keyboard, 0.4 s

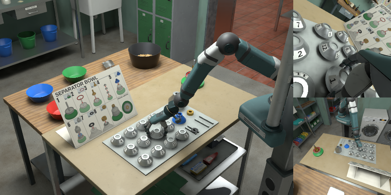R 49 1132 1369, -1 100 0, -99 -1 11, 69, tips 15 4 125, 24 88 125, 7 88 125. Base. Camera 1158, 0 55 83, 100 0 0

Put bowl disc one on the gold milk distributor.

> r11 x15 index 0 -1 0 middle 0 -1 0
